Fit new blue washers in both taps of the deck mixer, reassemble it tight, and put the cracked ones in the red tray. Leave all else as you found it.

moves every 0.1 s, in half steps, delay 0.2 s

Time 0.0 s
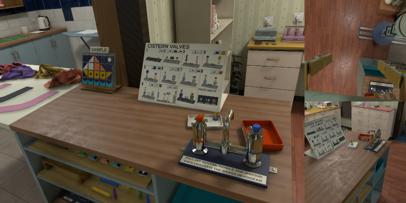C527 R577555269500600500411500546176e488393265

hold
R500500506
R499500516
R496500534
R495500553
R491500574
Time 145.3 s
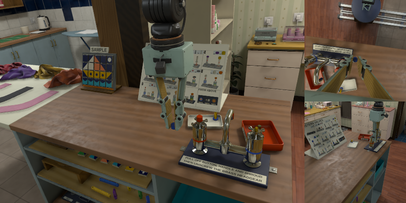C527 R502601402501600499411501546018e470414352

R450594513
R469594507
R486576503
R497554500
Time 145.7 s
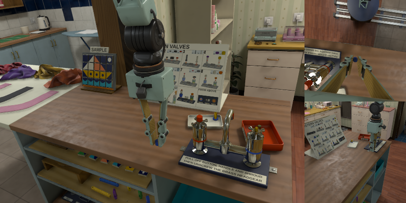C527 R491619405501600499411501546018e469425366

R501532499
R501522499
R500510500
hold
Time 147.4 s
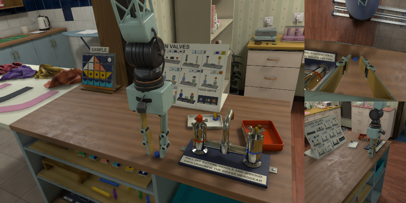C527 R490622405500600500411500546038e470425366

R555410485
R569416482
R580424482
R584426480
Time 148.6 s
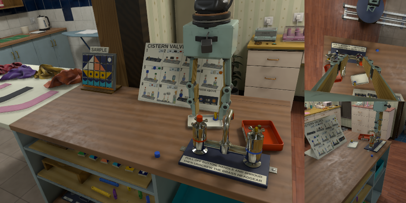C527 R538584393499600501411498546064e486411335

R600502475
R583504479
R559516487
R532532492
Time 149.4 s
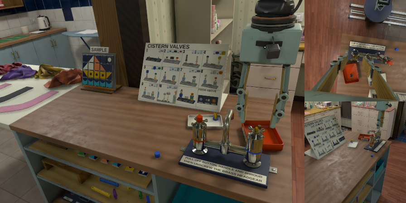C527 R565591386499600500411499546064e503422335

R499520501
hold
hold
hold
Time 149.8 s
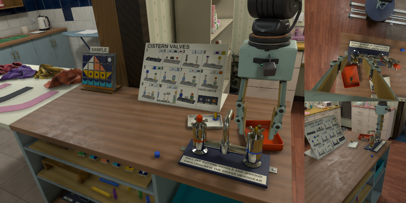C527 R565598386500600500411500546064e505425337

R500500500500500500471
hold
hold
hold
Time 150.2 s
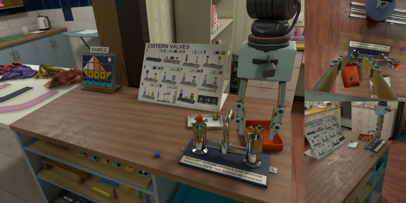C527 R565598386500600500411500546064e505425337

hold
hold
hold
hold
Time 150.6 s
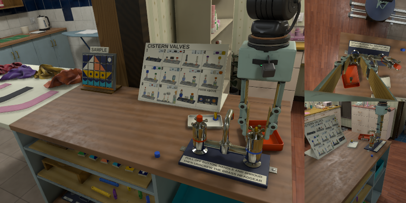C527 R565598386500600500411500546044e505425337

R501488499
R501476499
R500462500
R500448500
R500434500
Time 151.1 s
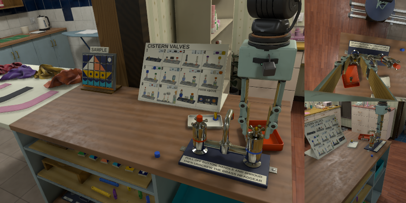C527 R565596386500600500411500546044e504424336

R497414500
R482426508
R461458518
R435496532
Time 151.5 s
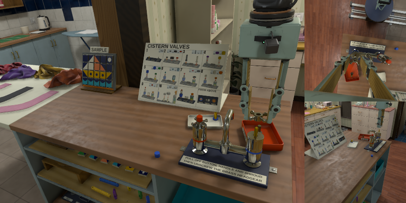C527 R564581386501600501411500546044e497416331

R414506540
R403506549
R398500550
R397500549
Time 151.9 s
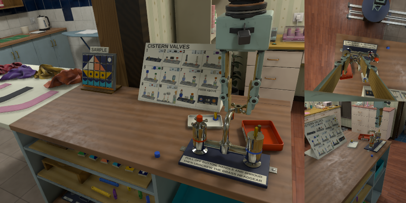C527 R547580394501600500411501546044e487412336

R397504552
R397518549
R401534547
R410556544
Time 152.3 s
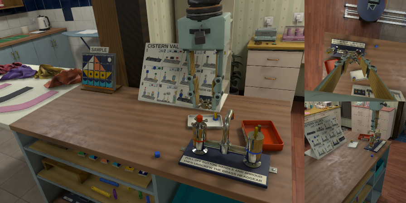C527 R526582405502600499411502546044e476410342

R417570543
R422578540
R426582535
R437588529
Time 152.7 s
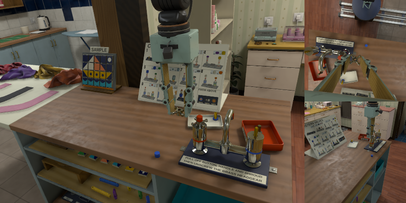C527 R508595414501600499411501546044e470416354

R451598523
R474602514
R490598505
R500578500
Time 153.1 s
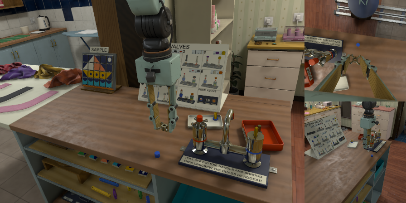C527 R497614419501600499411501546044e470427368

R501554499
R501534499
R501520499
R501510499
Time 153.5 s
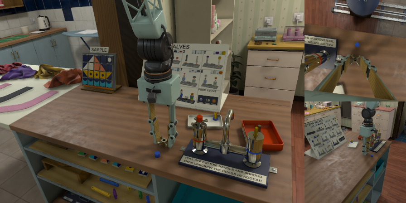C527 R497627419500600500411500546044e473436374

hold
hold
R500504500500500500519
hold
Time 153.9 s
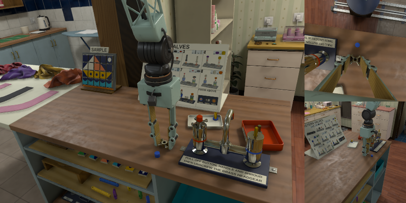C527 R497628419500600500411500546044e474436375

hold
hold
hold
hold
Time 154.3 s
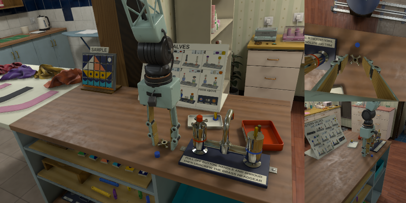C527 R497628419500600500411500546063e474437375

R500498500
R500486500
R500468500
R500440500
R503418500
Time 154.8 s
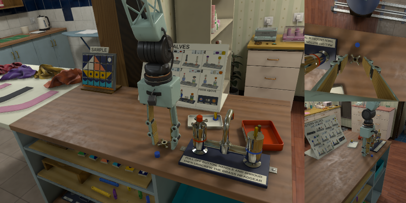C527 R497625419500600500411500546063e473434373

R507406496
R515402492
R535406483
R554408474
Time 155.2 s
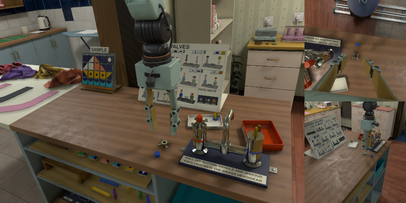C527 R499607418500600501411500546063e469422363

R570416466
R575424463
R584434460
R589446457
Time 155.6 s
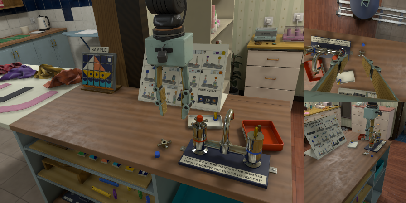C527 R511589411500600501411499546063e471412349

R596466453
R600484451
R603498451
R602502450
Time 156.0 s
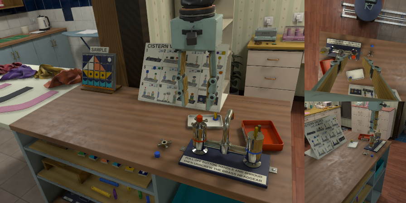C527 R531580402499600501411499546063e479410340

R603502451
R603502451
R593502453
R581504460
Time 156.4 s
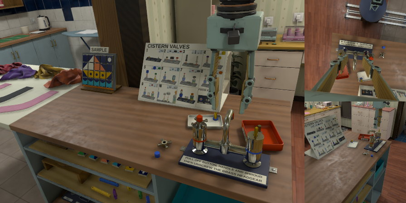C527 R552580392498600501411498546063e491414334

R556522473
R533542485
R514568494
R503584500
